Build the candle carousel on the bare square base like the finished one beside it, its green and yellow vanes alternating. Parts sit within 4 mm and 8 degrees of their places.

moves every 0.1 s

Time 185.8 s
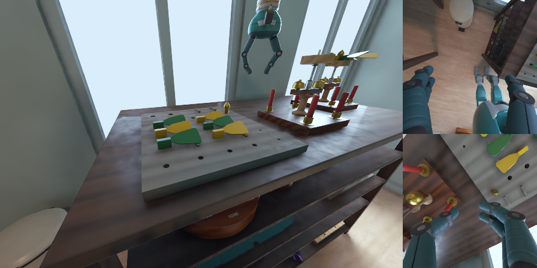C524 R546500377500600500404500527035t500472645i512524646m488524646e598445321 L397467270499600501582500557126t500575645i512426647m488426647e379443207 E465525

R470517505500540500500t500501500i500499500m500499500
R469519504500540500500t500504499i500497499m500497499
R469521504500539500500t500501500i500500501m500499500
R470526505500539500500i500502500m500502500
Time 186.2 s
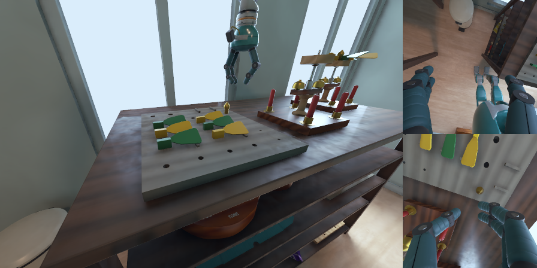C524 R533509379500600500435500576031t500474645i512523646m488522646e590448328 L397467270499600501582500557126t500575645i512426647m488426647e379443207 E465525

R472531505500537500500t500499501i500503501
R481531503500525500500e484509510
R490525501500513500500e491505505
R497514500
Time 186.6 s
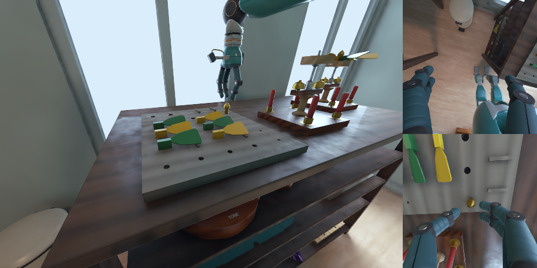C524 R526521380500600500462500593035t500473645i512525647m488525646e583453332 L398468270499600501582500557126t500575645i512426647m488426647e379443207 E465525

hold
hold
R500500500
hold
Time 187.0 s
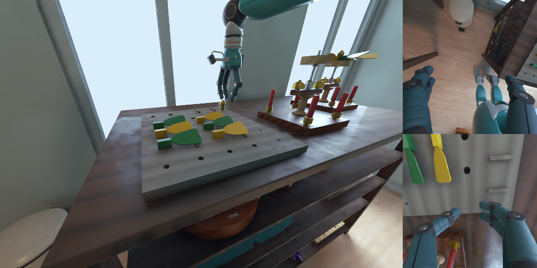C524 R526521380500600500462500593035t500473645i512525647m488525646e583453332 L397468270499600501582500557126t500575645i512426647m488426647e379443207 E465525

hold
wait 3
R499490504
R498482511
R496486526
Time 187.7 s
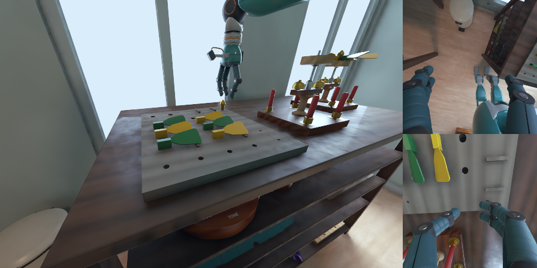C524 R525518382500600500462500593035t500473645i512525647m488525646e581452332 L398467270499600501582500557126t500575645i512426647m488426647e379443207 E465525

R495497537
R496509530
R498517515
R500513505
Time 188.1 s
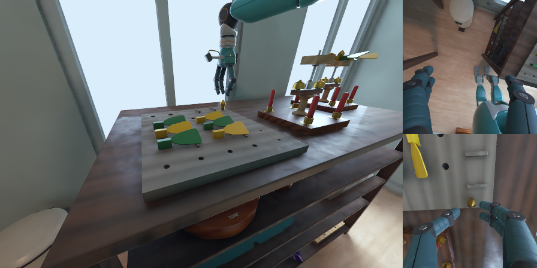C524 R524520393500600499462501593035t500473645i512525647m488525646e572456336 L397468270499600501582500557126t500575645i512426647m488426647e379443207 E465525

hold
hold
hold
hold
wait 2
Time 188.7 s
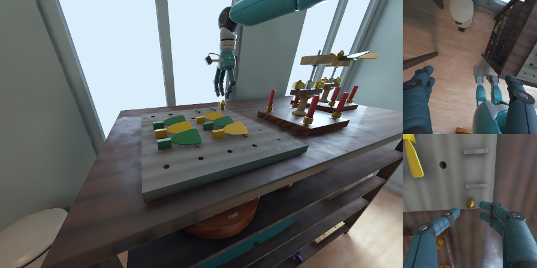C524 R524521394500600500462500593035t500473645i512525647m488525646e572457336 L398467270499600501582500557126t500575645i512426647m488426647e379443207 E465525

R500511500t500505500i500495500m500496500
R500521500
R500522499t500505500i500495500
R500517500t500505500i500495500m500496500
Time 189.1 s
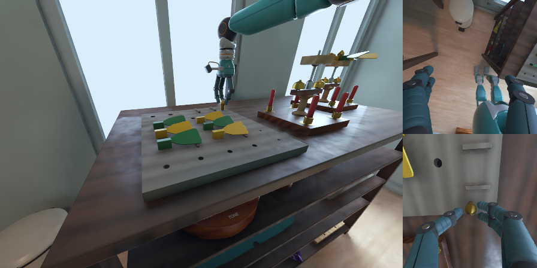C524 R524529394500600500462500593026t500478645i512521647m488522646e571460336 L397468270499600501582500557126t500575645i512426647m488426647e379443207 E465525

R500509500t500505500i500495500m500496500
R500503500t500505500i500495500m500496500
Rt500505500i500495500m500496500
Rt500501500i500495500m500496501
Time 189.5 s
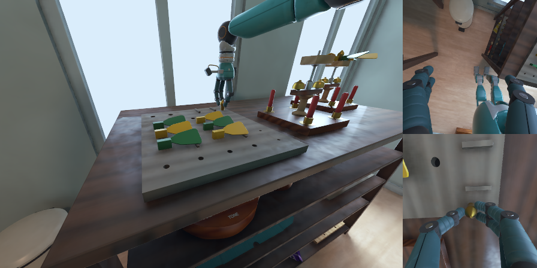C524 R524530394500600500462500593017t500483646i512516647m488518646e571461337 L397467270499600501582500557126t500575645i512426647m488426647e379443207 E465525

Rt500499500i500499500m500496501
Rt500503499i500497499m500499500
Rt500508497i500496498m500498498
Rt500512496i500494497m500497497
